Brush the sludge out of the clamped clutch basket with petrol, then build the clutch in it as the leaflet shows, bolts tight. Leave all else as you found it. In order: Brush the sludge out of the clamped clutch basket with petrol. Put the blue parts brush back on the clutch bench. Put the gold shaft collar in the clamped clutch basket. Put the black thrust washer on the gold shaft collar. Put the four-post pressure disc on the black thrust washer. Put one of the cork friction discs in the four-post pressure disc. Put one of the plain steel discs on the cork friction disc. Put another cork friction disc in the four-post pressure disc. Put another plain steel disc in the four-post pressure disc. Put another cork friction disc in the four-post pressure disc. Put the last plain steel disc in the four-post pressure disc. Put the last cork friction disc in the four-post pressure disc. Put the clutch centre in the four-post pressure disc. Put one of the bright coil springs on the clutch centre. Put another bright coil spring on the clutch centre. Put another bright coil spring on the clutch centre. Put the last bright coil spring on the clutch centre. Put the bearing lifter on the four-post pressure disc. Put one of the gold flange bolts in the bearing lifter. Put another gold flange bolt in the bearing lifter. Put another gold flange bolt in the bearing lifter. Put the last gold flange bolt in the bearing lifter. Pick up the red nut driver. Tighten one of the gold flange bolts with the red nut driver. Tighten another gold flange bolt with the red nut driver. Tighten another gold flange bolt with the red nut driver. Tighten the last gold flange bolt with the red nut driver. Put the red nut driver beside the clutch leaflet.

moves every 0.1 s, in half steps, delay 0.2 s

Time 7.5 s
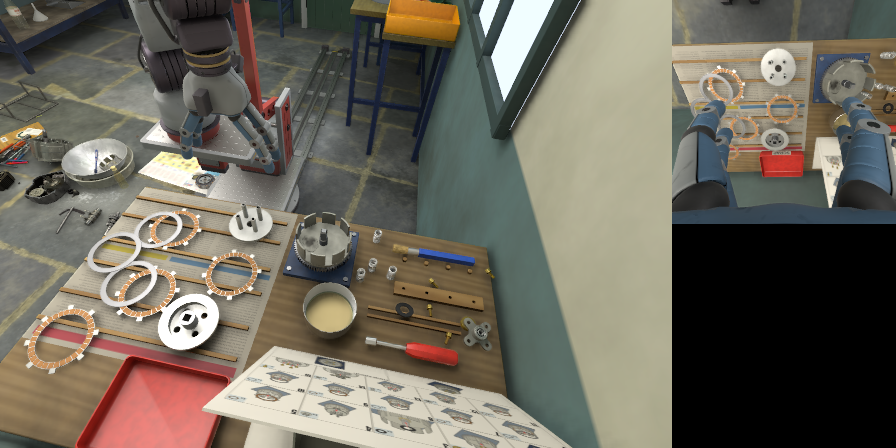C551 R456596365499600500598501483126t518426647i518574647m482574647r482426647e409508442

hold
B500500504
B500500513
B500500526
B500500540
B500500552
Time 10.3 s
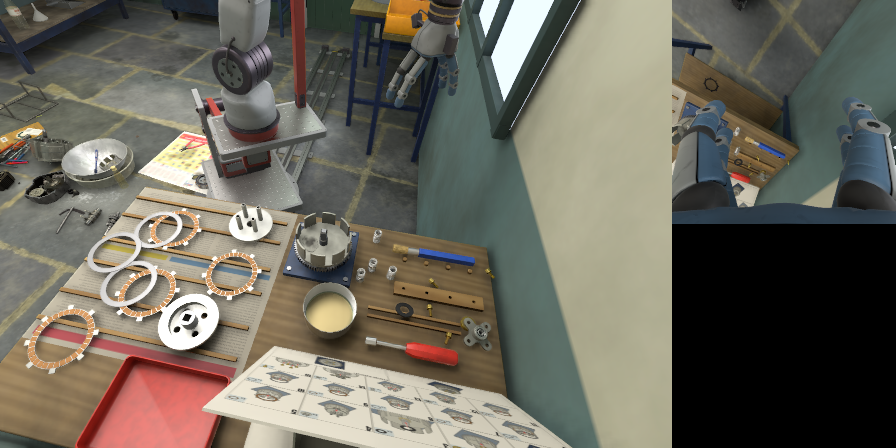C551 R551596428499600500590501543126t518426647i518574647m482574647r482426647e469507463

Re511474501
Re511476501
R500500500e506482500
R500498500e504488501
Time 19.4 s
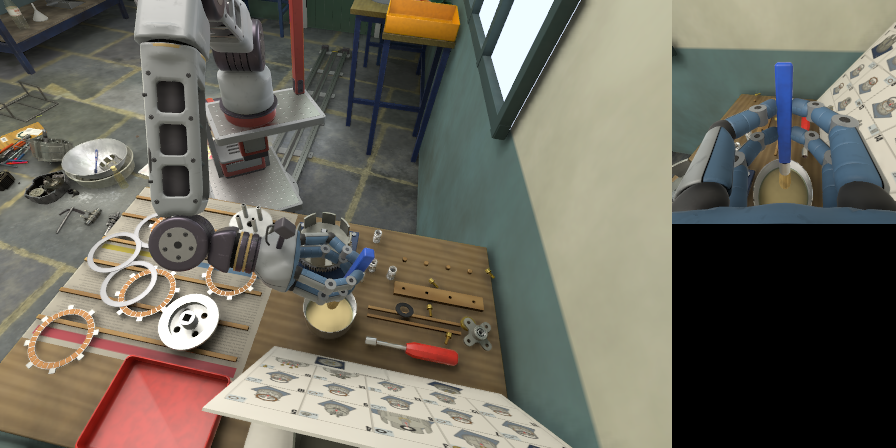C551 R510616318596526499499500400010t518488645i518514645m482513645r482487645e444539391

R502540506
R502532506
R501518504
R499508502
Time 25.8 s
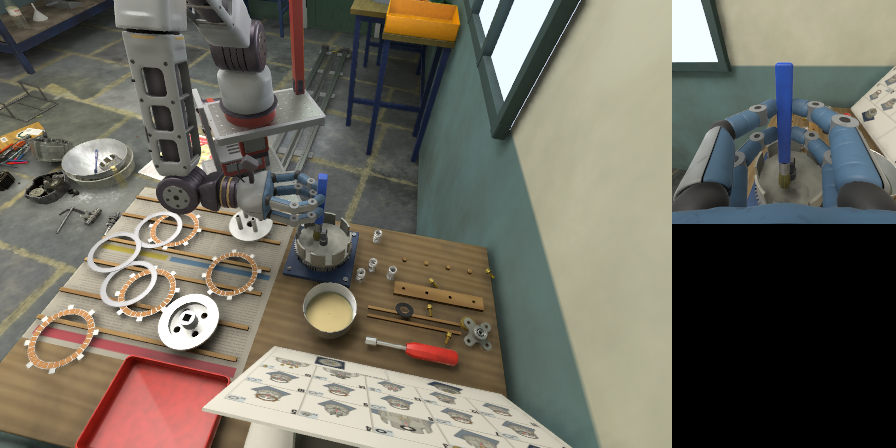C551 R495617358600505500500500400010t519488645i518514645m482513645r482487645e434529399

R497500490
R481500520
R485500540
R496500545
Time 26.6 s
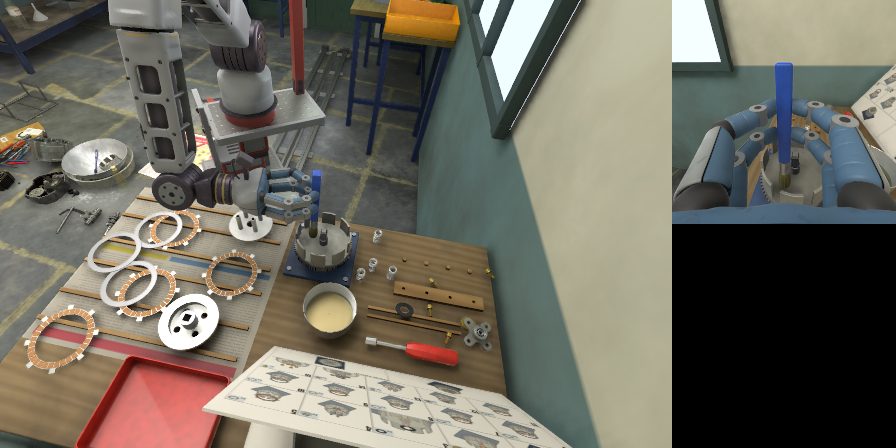C551 R492617362600505500500500400010t519488645i518514645m482513645r482487645e432528399

R497502453
R509500454
R521500458
R526500469
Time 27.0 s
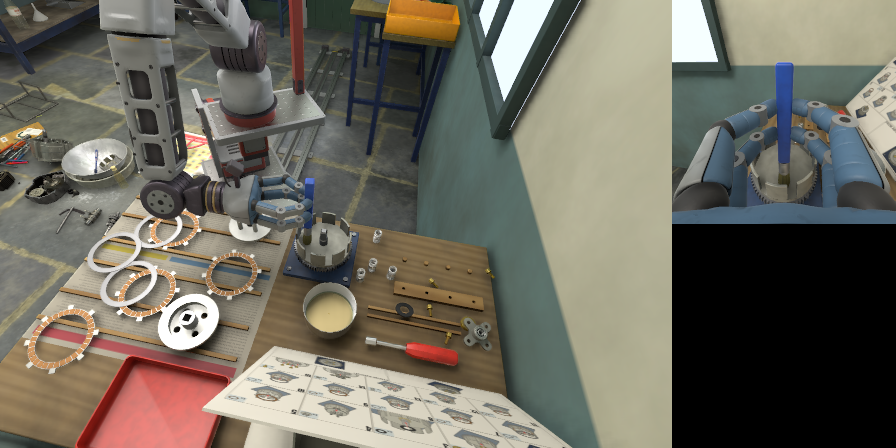C551 R490617356600505500500500400010t519488645i518514645m482513645r482487645e430530398

R512500497
R493500525
R485500540
R490500545
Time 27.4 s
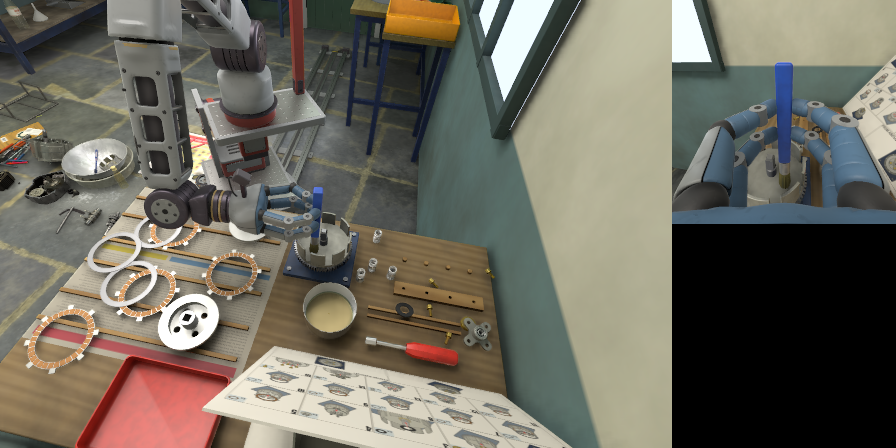C551 R494617350600505501501500400010t519488645i518514645m482513645r482487645e433532396

R503500545
R515500537
R517500508
R509500483
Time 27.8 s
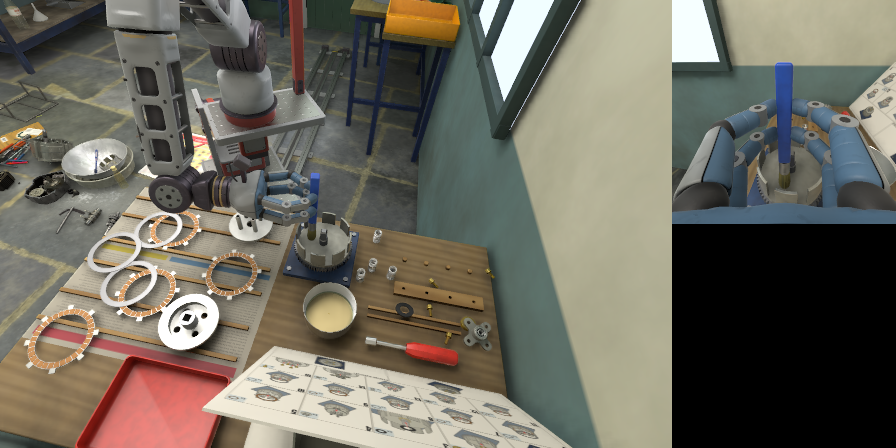C551 R492617360600505500500500400010t519488645i518514645m482513645r482487645e432529399

R505500482
hold
R499500498
hold
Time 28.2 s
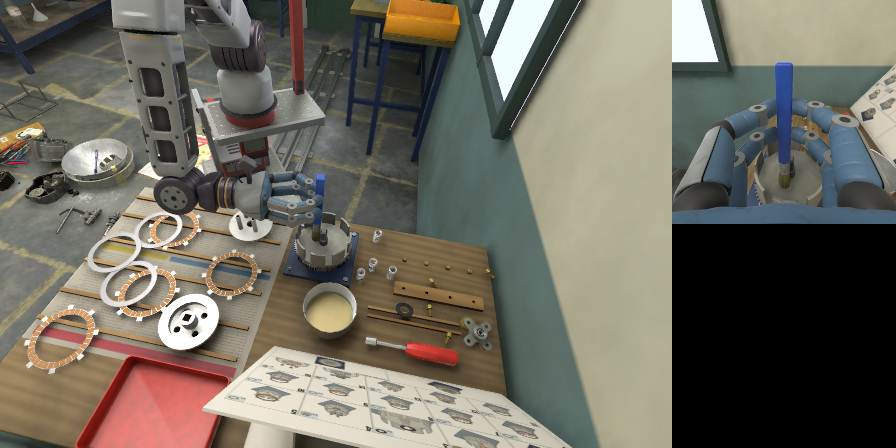C551 R494617359600505500500500400010t519488645i518514645m482513645r482487645e433529398

hold
hold
R505500480
R506500465
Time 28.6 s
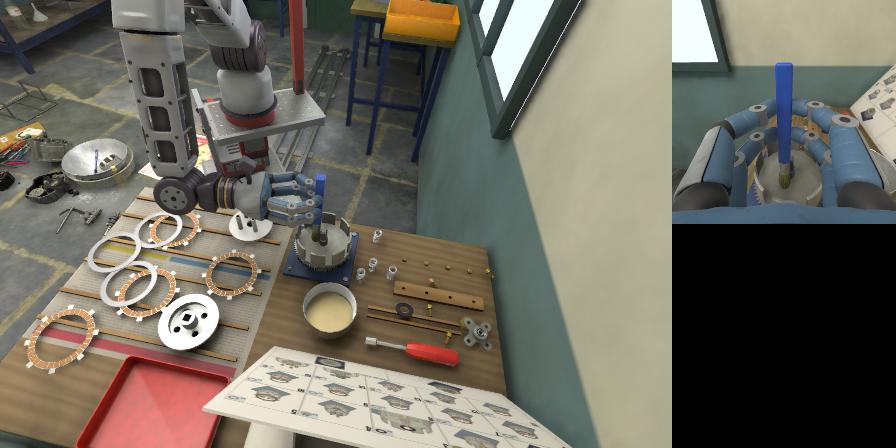C551 R494617359600505500500500400010t519488645i518514645m482513645r482487645e433529398

R496502480
R485500506
R488500529
R497500538
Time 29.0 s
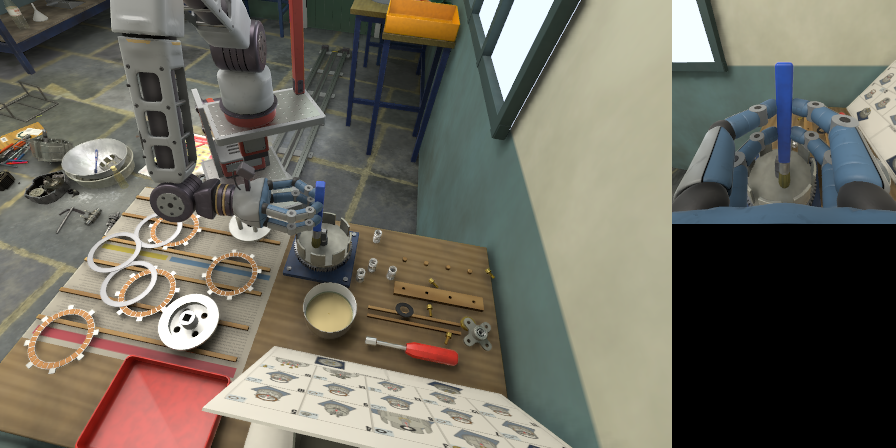C551 R494617355600505500500500400010t519488645i518514645m482513645r482487645e433530397

R496500530
R491500511
R489500484
R491500463
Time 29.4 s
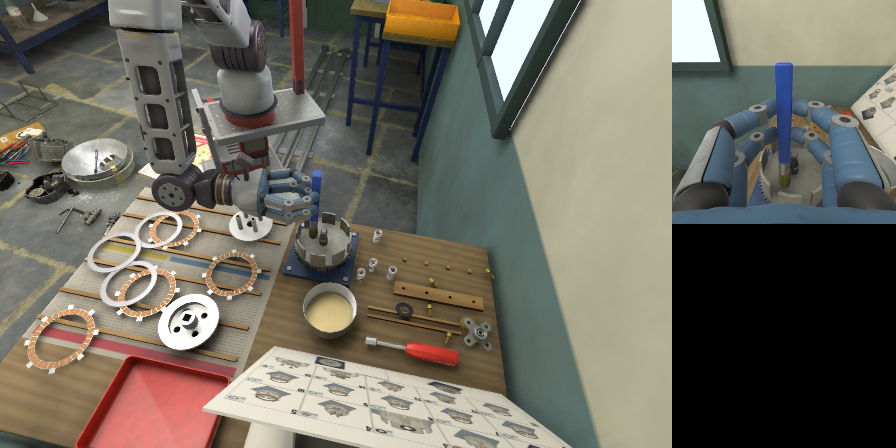C551 R492617361600505500500500400010t519488645i518514645m482513645r482487645e432528399

R503502453
R515500460
R516500489
R511500522
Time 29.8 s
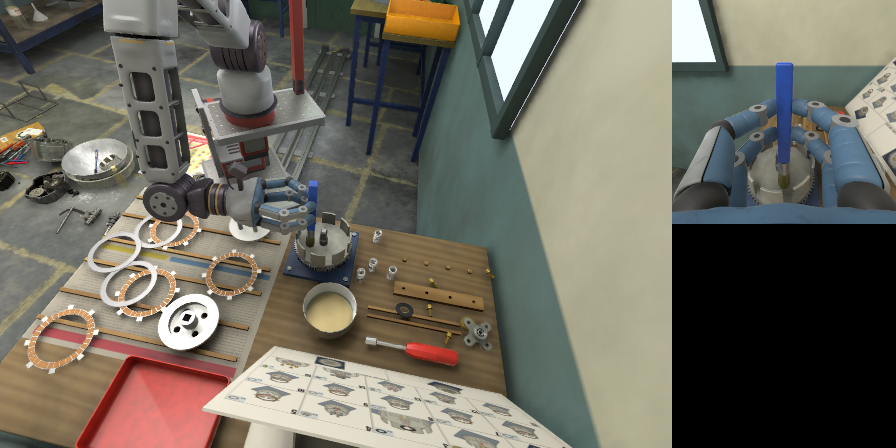C551 R492617353600505500500500400010t519488645i518514645m482513645r482487645e431530397

R507500540
R506500542
R497500526t499531481r501540475
R489500505
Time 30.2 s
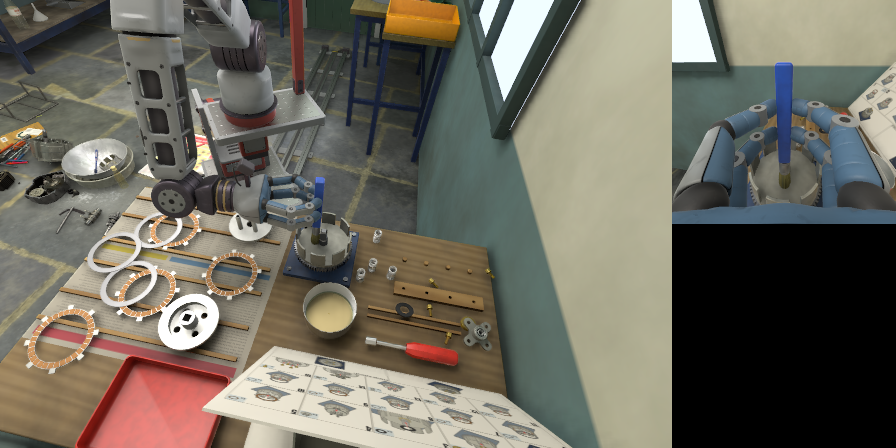C551 R494617358600505500500500400010t519488645i518514645m482513645r482487645e433529398

R488500481
R496500464
R509502468
R519500486
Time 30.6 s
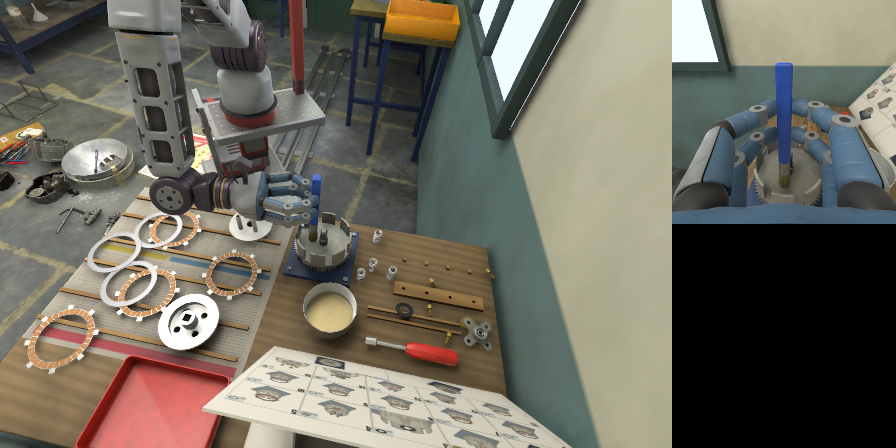C551 R493617358600505500500500400010t518488645i518514645m482513645r482487646e432529398

R512500513
R501498533
R502486537
R508470527
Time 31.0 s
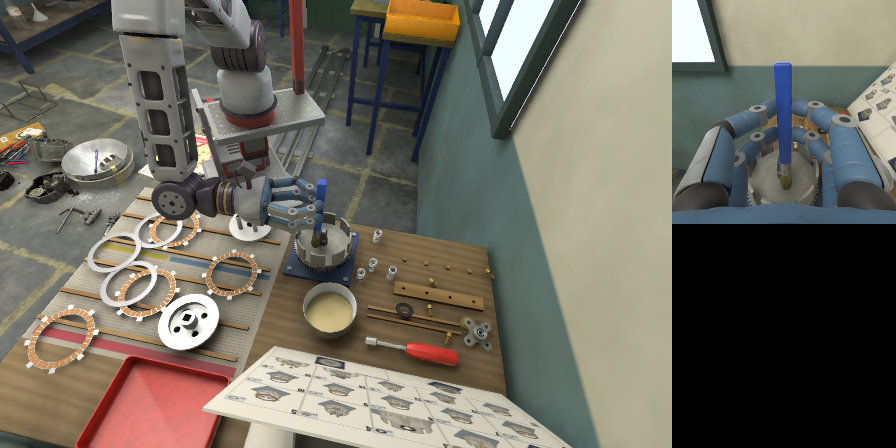C551 R495617355600505500500500400010t518488645i518514645m482513645r482487645e434530397

R503448516
R493436512
R478450519
R471476523
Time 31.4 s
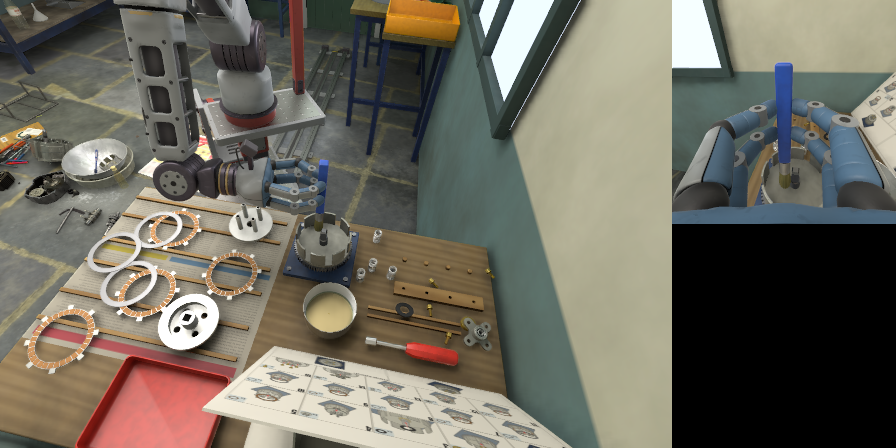C551 R495609362600505500500500400010t518488645i518514645m482513645r482487646e434523403

R478492517
R490496509
hold
hold
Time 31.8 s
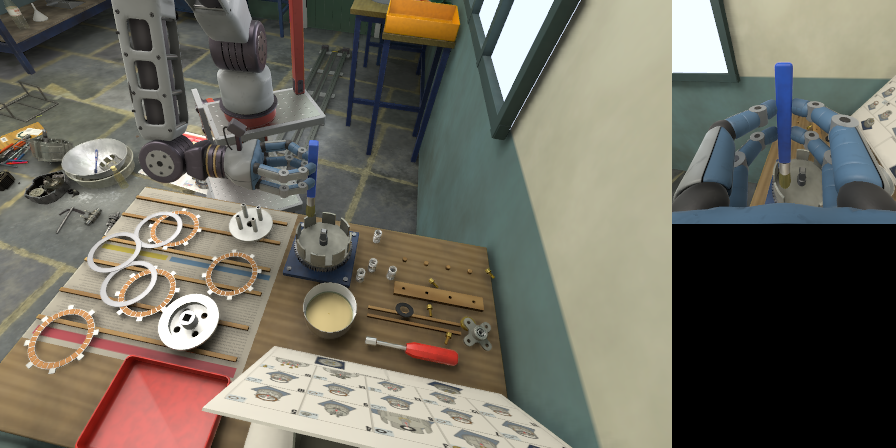C551 R491604365600505500500500400010t518488645i518514645m482513645r482487646e432518409

hold
hold
hold
R514480498502500514500
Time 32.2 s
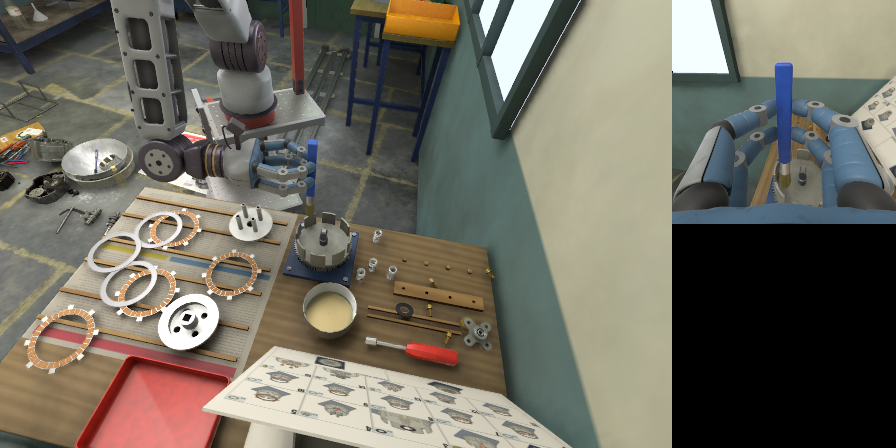C551 R490604366600505500500500400010t518488645i518514645m482513645r482487646e431517410

R530462495503500530500
R563468494503500545500
R591494490506502555500
R605510488505504553500
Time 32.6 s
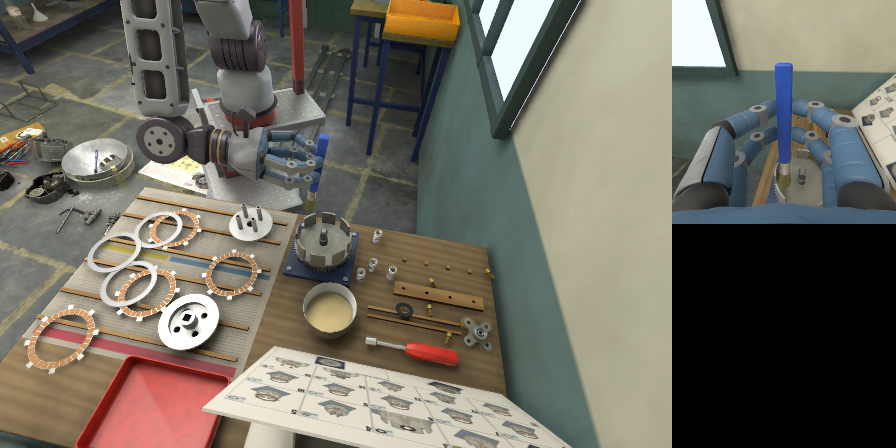C551 R495599365598520501500501400010t518488645i518514645m482513645r482487646e434512417

R604520486504504549500
R603532489503504547500
R602538491503504545500
R599544490504504543500
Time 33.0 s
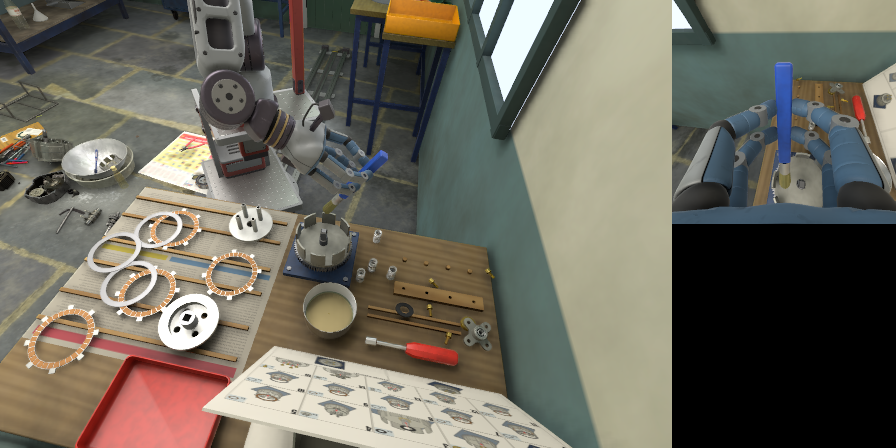C551 R514603363585552501498505400010t518488645i518514645m482513645r482487646e447505428

R597548490504504541500t501531480m500459472
R595552491501504539500
R595556491501506539500
R591560490501506539500
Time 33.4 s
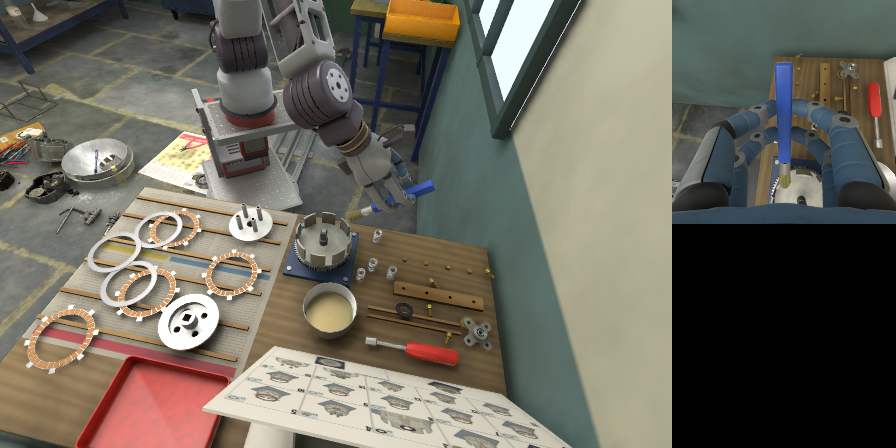C551 R537614360561579501494506400010t518488645i518514645m482513645r482487646e462508427

R587564491503504539500
R583570492501504539500
R577576494501506539500
R569582494501506537500
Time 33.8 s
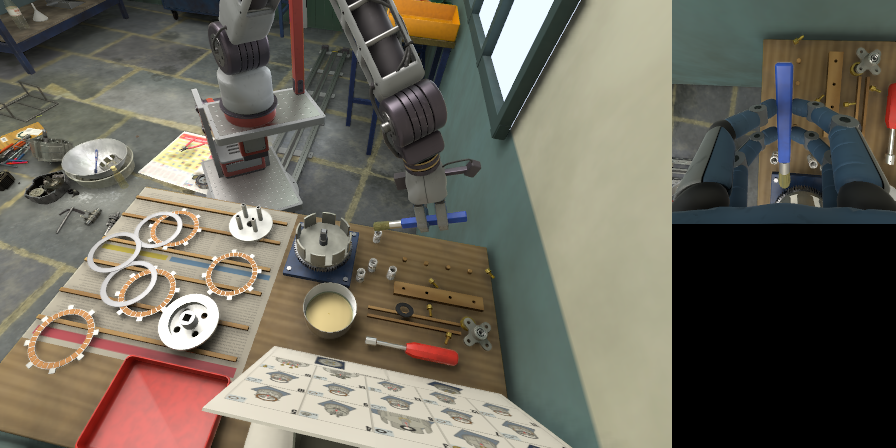C551 R554626358539592501490505401010t519488645i518514645m482513645r482487646e481520421

R557588494501504537500
R539580497499504532500
R520566498498504521500
R508548500499502511500
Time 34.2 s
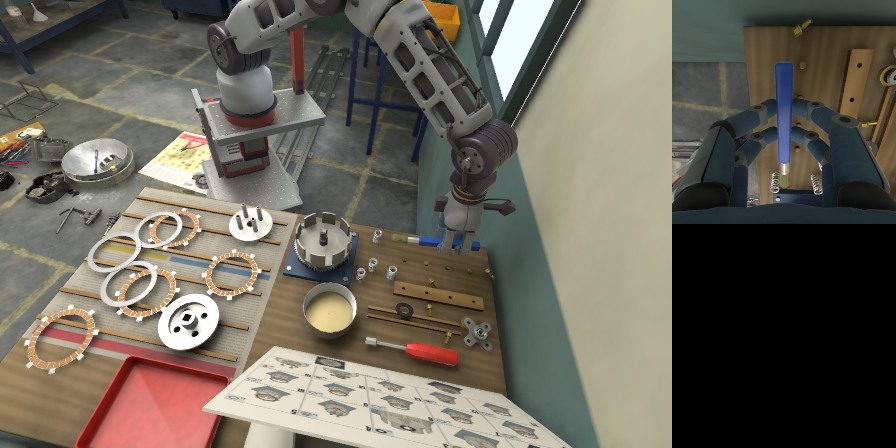C551 R569646356508600501485502401010t519488645i518514645m482513645r482487646e501541415

R502538499
R500520500
hold
hold
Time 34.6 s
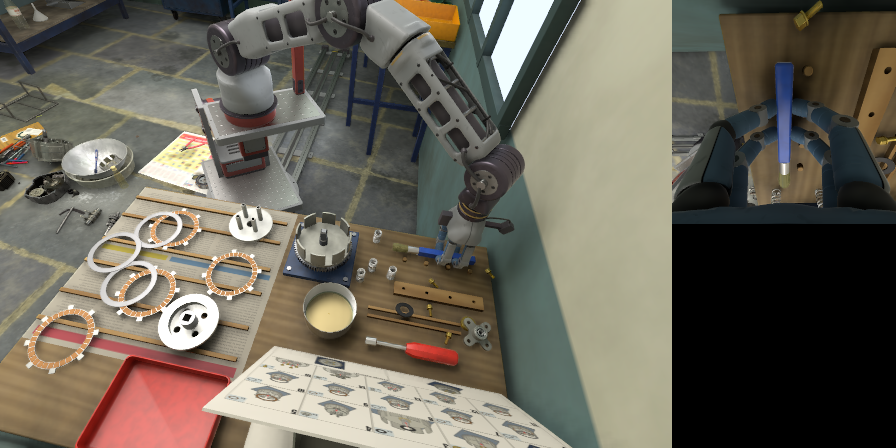C551 R571656356500600500484500401010t519488645i518514645m482513645r482487646e508553413

Rt500524486i500465478m500467481r500532483
Rt500509497i500486495m500488496r500512496
Rt500499500i500500501m500500501r500500501
Ri500501500m500501500r500499500
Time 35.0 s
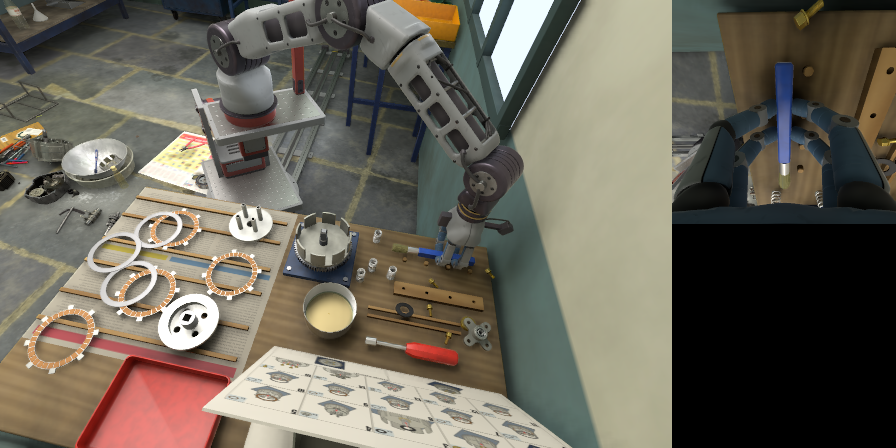C551 R571656356500600500484500401010t519488645i518514645m482513645r482487646e508553413

Rt500500499
Rt500500499i500500499m500500499r500500499
Rt500498499i500502499m500502499r500498499
Rt500497499i500503499m500503499r500497499
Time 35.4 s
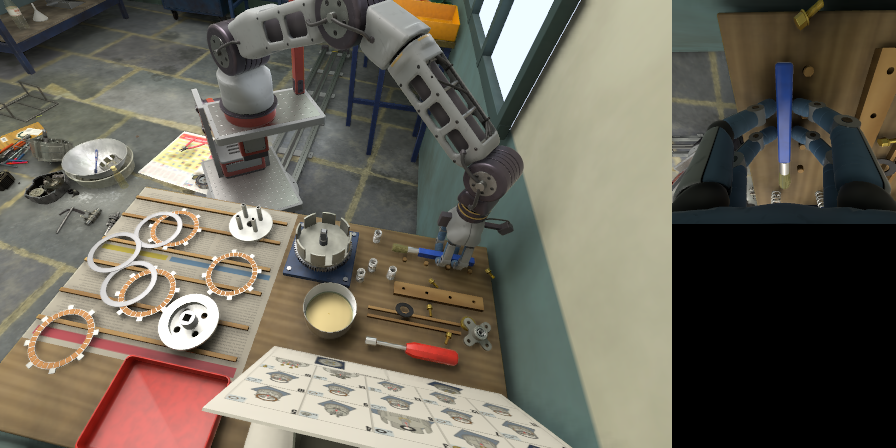C551 R571656356500600500484500401015t519485646i518516646m482516646r482485647e508553413

Rt500497500
Rt500498501i500502500m500503500r500497500
R500498500t500498501i500501501m500502501r500497501
R500480500t500498501i500501501m500502501
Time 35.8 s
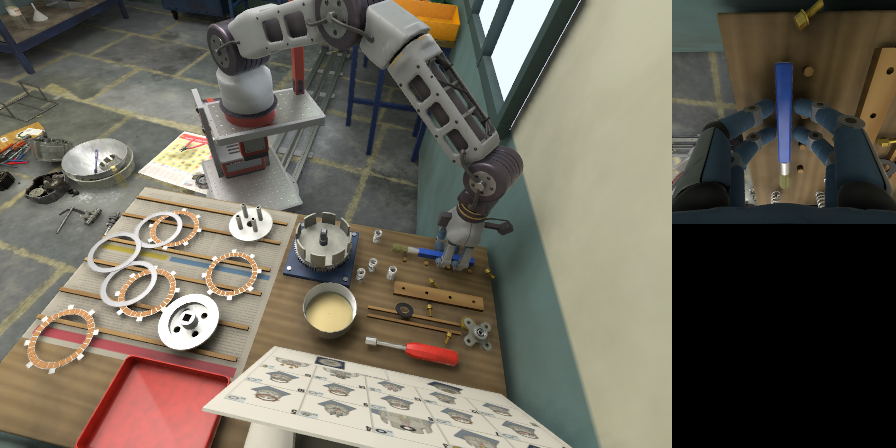C551 R571656356500600500484500401021t519482645i518519645m482518645r482482646e508553413

R500462500t500498501i500501501
R500454500
R500460500
R500474500i500501500
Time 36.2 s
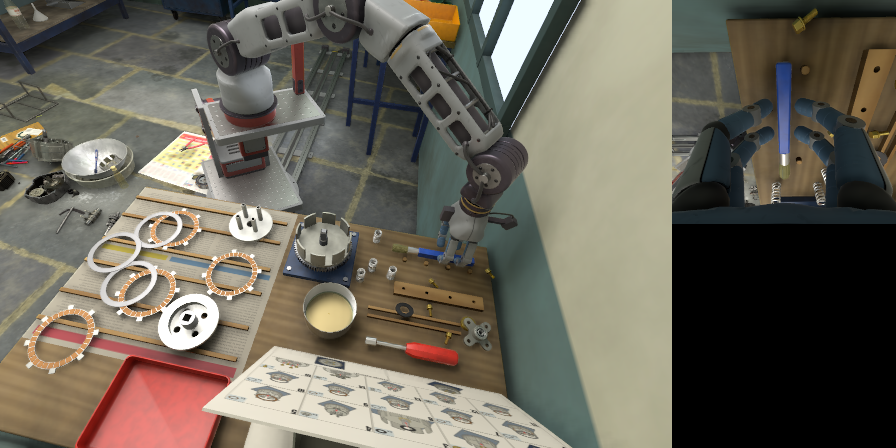C551 R571652356501600500484500401024t519480646i518520646m482520646r482480646e507551414

hold
hold
hold
Rt500499500m500501500r500499500
